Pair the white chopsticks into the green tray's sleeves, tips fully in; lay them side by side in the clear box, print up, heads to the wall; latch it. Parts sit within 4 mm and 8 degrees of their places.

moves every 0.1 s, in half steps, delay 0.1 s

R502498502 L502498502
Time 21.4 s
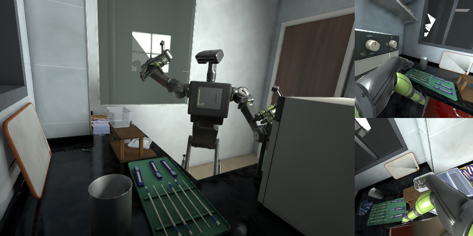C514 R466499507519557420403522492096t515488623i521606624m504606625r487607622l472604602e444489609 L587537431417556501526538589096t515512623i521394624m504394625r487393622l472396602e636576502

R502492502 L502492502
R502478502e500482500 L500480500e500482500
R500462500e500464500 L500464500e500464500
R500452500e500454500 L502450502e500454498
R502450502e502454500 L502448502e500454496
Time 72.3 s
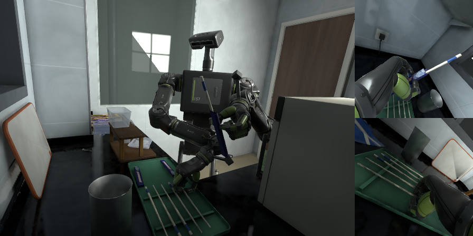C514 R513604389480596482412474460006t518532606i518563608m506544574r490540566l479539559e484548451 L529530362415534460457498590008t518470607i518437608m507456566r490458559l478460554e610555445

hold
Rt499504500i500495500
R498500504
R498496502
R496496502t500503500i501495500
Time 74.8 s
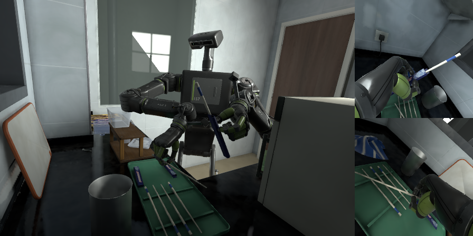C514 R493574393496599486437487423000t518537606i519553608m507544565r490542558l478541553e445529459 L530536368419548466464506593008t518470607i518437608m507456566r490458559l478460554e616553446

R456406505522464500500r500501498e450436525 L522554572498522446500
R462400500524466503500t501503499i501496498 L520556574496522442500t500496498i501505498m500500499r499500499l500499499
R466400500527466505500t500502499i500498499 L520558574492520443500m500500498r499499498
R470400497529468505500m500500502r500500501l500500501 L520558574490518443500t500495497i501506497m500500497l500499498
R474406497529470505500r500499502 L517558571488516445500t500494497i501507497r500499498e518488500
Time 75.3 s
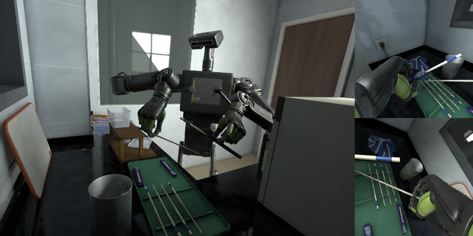C514 R483548393495599509465506406000t518537606i519554608m507545564r490543557l478541552e437512463 L537554389450582474489524597008t518470607i518437608m507456564r490457557l478459552e626550447

R496440498521476504500m500499502 L512542535490514459500
R514478499512486503500l501499501 L506528497493508473500m500499499
R516496498m500500501 L503514488499504486500t500495498i501506497
Lt500497498i501504498
Rm500500501 Lt500498499m500501502r500500501l501500501
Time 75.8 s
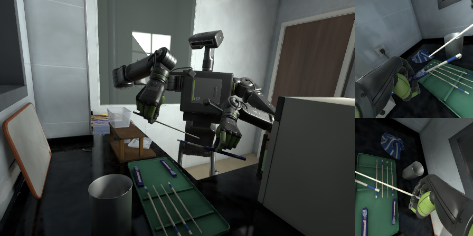C514 R483540393491598519476516404000t518537606i519554608m507544566r490542559l479540553e440507460 L539561391468591472502530595009t518470607i518437608m507455563r490457556l478458551e627548446

R500498504 Lm500501503r500501502
Lt499498499m500501503l501501502
Lr500501502
hold
R502498502500498500500
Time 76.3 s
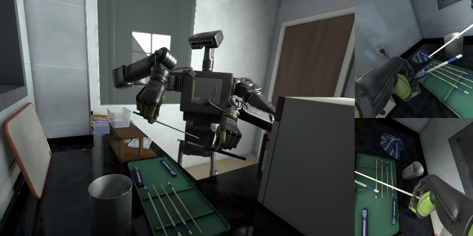C514 R483540393491598519476516404000t518537606i519554608m507544566r490542559l479540553e440507460 L539561391468590472502530595008t518470607i518437608m506456566r490458559l479459553e627548446

hold
L502498502
hold
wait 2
R507510509500504502500
R512522517498506504500
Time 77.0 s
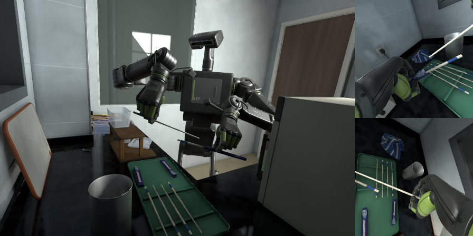C514 R483540393491598519477516404000t518537606i519554608m507544566r490542559l479540553e440508460 L539561391467590473502530595008t517470607i518437608m506456566r490459559l479459554e627548446

R516528520498506504500
R514526519498506502500
R511516513
hold
hold
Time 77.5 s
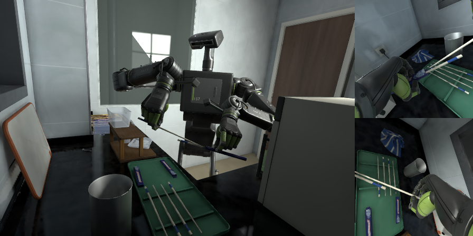C514 R486546397489598518472514405000t518537606i519554608m507544566r490542559l479540553e440511460 L539561391468590473502530595008t517470607i518437608m506456566r490459559l479459554e627548446

hold
hold
hold
R502496502
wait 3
R508500501
R516502500
R520504500500502500500
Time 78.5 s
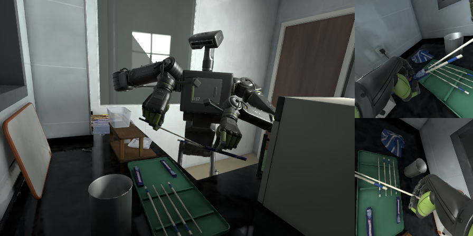C514 R488547397489598518472515405000t518537606i519554608m507544566r490542559l479540553e441511459 L539561391468590472502530595008t517470607i518437608m506456566r490459559l479459554e627548446

R520504500
R524506499
R526508497e515498488
R530510497500498496500
R536512496499496492500 L500498502
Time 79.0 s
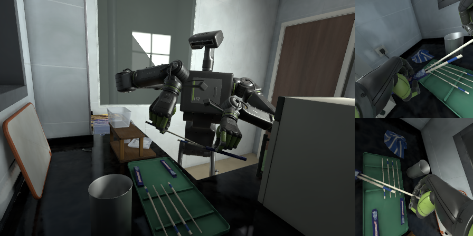C514 R494549396490598518472515405000t518537606i519554608m507544566r490542559l479540553e444511456 L539561391468591473502530595008t517470607i518437608m506456566r490459559l479459554e627548446

R540514496499498492500
R542514496499498494500
R546514495500498496500
R544512495500500496500
R528506499
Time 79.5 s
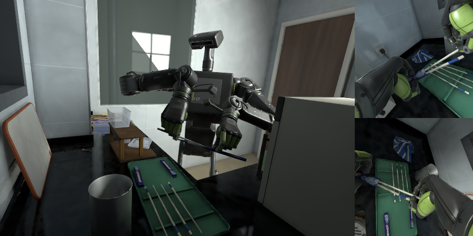C514 R505553394495598518475516405000t518537606i519554608m507544566r490542559l479540553e450514453 L539561391468590472502530595008t517470607i518437608m506456566r490459559l479459554e627548446

Lt500497498i500503499m500500501
hold
hold
hold
hold
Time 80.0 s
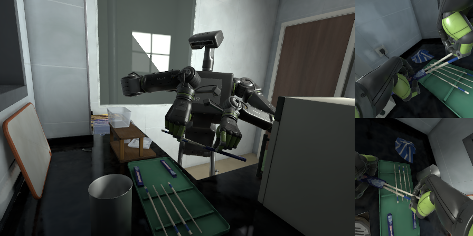C514 R508554394496598518474516405000t518537606i519554608m507544566r490542559l479540553e452515451 L539561391467590473502530595008t517470606i518437608m506456567r490459559l479459554e627548446

R500498500
R498498500
hold
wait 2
Rt500501500i500498499
Rt500499500i500499500
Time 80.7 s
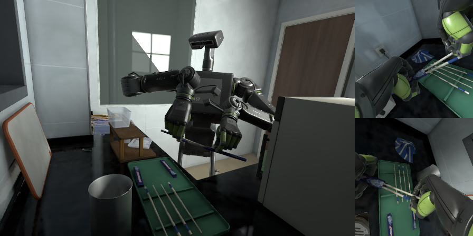C514 R507554394496598518474516405000t518537606i519554608m507544566r490542559l479540553e452515451 L539561391467590473502530595008t517470606i518437608m506456567r490459559l479459554e627548446

Rt500498500i500502500
Rt500495501i499505500
Rt500493500i499509500m500500502r500500502l500500502
Rt500497500i499507500m500500505l500499504
Rm500500505
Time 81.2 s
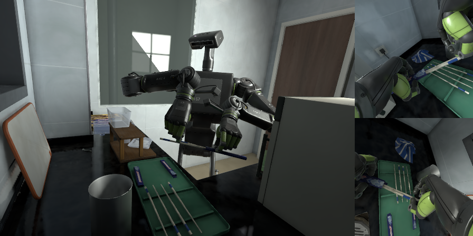C514 R507554393496598518474516405006t517531607i518560608m507544568r490542560l478540554e452515451 L539561391467590473502530595008t517469606i518437609m506456567r490459559l479459554e627548446

Rm500500505r500500502l500499504
Rm500500502l500500502
Rm500500502r500500502
Rr500500502l501500501
Rr500500502
R500488502 Lt501498499i501504498
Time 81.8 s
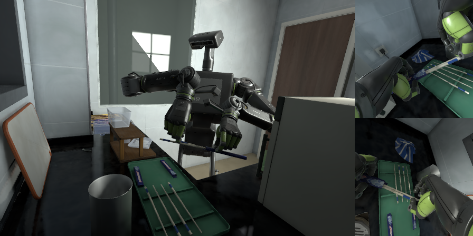C514 R507554393496598518474516405007t517532606i518563608m507544574r490541564l478539559e452515451 L539561391467590473502530595008t517469606i518437609m506456567r490459559l479459554e627548446

R502474500r500499501
R488464499r500499501
R464464502
R442468504r500499501
R430472507e455484529
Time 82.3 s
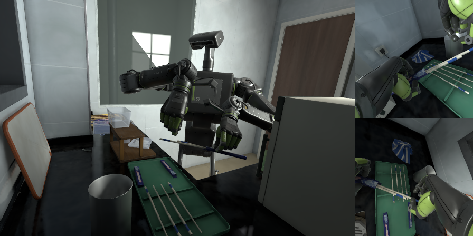C514 R502547393496598518474516405007t517532606i518563608m507544574r490541565l479539559e450512452 L539561391467590473502530595008t518470606i518437608m506456567r490459559l479459554e627548446

R426474508r500500501 L500498502
R427480510
R427482510 L493482491499494510500
R425484510 L479454468499484532500
R441492516494504499500 L467434453501476546500
